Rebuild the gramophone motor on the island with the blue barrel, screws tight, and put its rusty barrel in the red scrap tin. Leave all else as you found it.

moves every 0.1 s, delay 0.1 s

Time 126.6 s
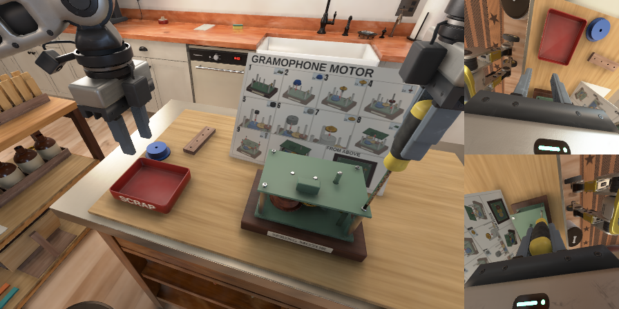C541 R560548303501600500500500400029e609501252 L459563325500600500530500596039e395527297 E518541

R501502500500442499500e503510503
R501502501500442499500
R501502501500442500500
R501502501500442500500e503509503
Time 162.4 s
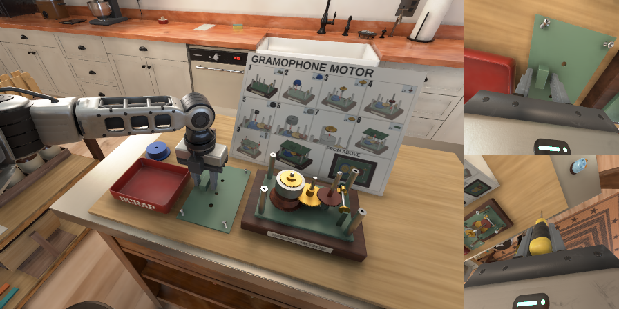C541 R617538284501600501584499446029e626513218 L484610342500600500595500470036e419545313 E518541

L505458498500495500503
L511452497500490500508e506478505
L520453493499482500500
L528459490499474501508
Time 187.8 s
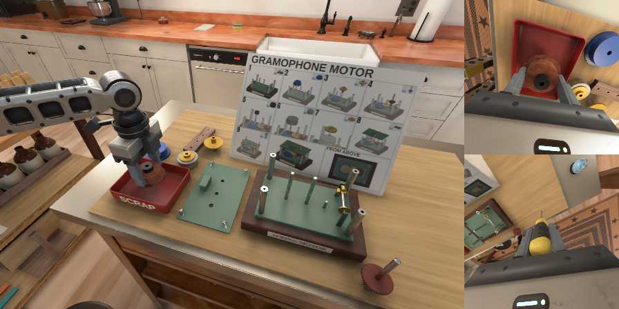C541 R617538284501600501584499446029e626513218 L450602341500600500530500595060e395540296 E518541

L500520500
L500521500
L500516500
L500508500
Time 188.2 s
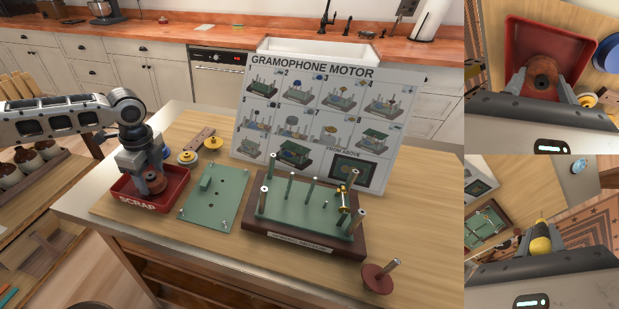C541 R617538284501600501584499446029e626513218 L450610342500600500530500595060e396542297 E518541

hold
L500501499
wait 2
L500502499500500500512
hold
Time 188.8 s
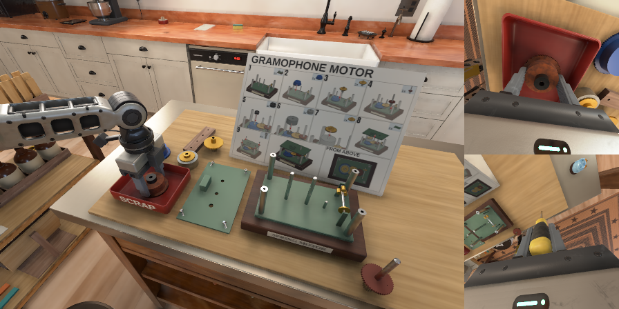C541 R617538284501600501584499446029e626513218 L450610342500600500530500595068e396542297 E518541

hold
hold
L500493501
L500480501
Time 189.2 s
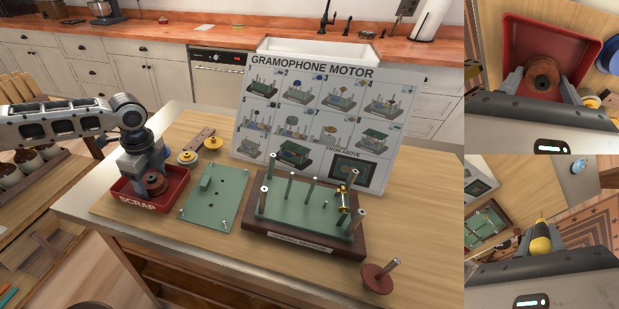C541 R617538284501600501584499446029e626513218 L450610342500600500530500595072e396542297 E518541

L500469503500499500500
L499463506500497500500
L497470518500492500503
L494485536500485500500
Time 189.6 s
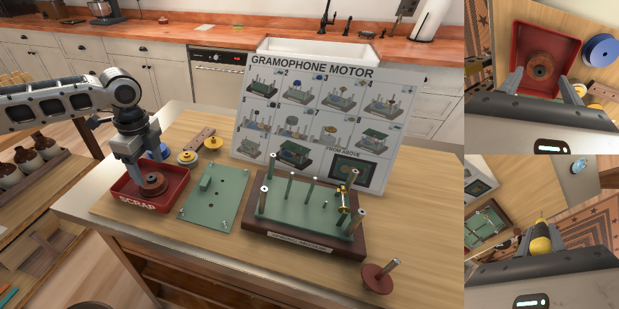C541 R617538284501600501584500446029e626513218 L450595347500600500522500598075e396539298 E518541

L492497548500480500500
L491502551500478500500e524500521
L492506550500479500503e528500522
L492512547501480500500
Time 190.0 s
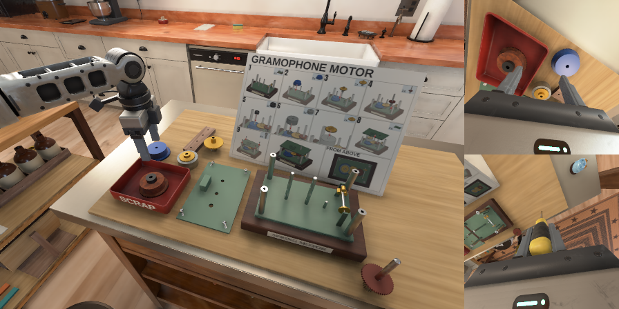C541 R617538284501600501584499446029e626513218 L446596369501600499491501600078e406539307 E518541

R500500500 L494519536501484501500
L496522522501491501500
L498519509
L499510503501499500500
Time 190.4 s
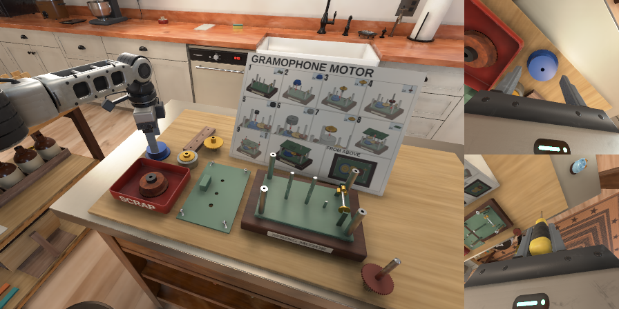C541 R617538284501600501584499446029e626513218 L445604377500600499479501598078e415543312 E518541

hold
hold
hold
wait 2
L500498500
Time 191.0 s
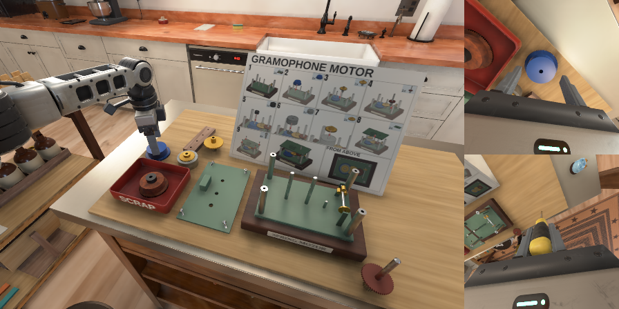C541 R617538284501600501584499446029e626513218 L445604377500600500478500598078e415543312 E518541

hold
hold
hold
L499505498
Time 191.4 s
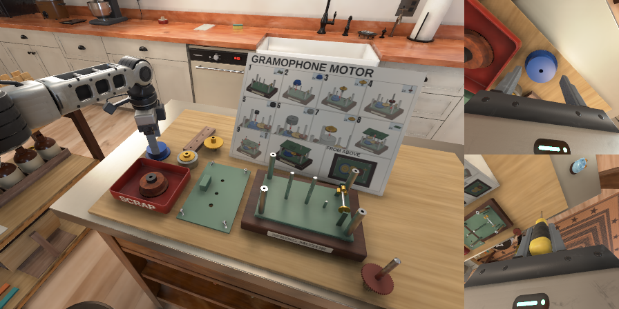C541 R617538284501600501584499446029e626513218 L445604377500600500479500598078e415543312 E518541

L497509497
L498513498
L499513500
L500512500
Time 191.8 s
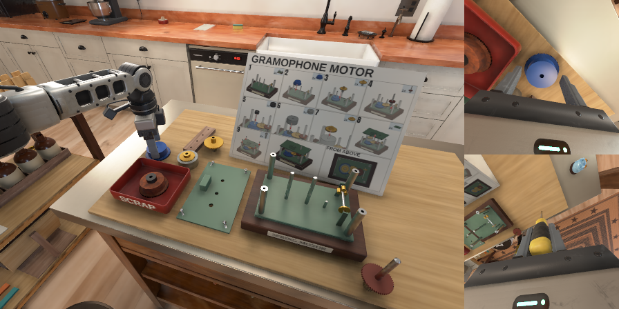C541 R617538284501600501584499446029e626513218 L444609376500600500478500598078e414545311 E518541

L500508500
hold
L500501500
hold
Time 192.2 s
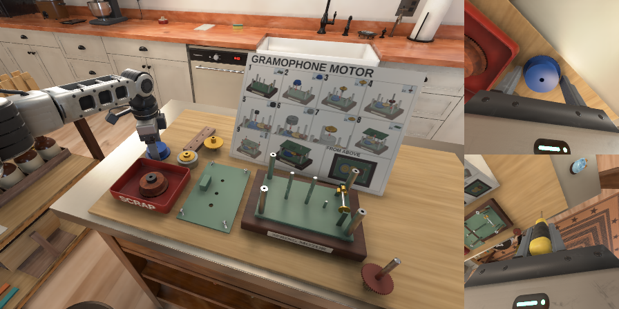C541 R617538284501600501584499446029e626513218 L444611376500600500478500598078e415546311 E518541

hold
L500500500500500500460
L500500500500500500460
L500500500500500500460
L500500499500500500490
L500492499500500500490
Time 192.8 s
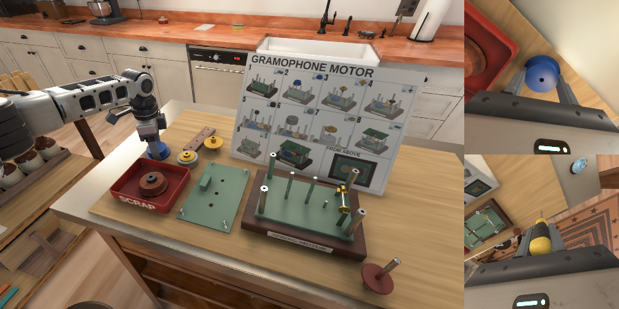C541 R617538284501600501584499446029e626513218 L444611376500600500479500598059e415546311 E518541

L500479499500500500490
L503464500
L507453497500501500500
L513450493500503500500e497479500
